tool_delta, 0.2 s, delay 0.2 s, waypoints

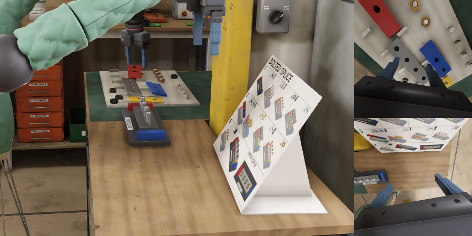R 73 249 1338, 0 100 0, 28 0 -96, 110. L -134 479 2161, 6 100 7, 75 0 -66, 70. Camera 581, 1 30 95, 100 -3 0

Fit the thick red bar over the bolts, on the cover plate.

R500500500500500500500 L542453499504500465500
